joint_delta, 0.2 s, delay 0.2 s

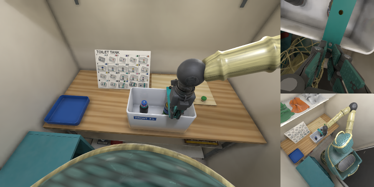R joints 134 33 56 140 110 60 80, 441 -61 242, 0 -1 -100, 18 -98 1, 13. Torso joints 677. Base. Camera 125 20 702, 63 17 -75, 26 -97 0

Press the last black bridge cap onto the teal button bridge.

R490498491487489497491493 B500500500
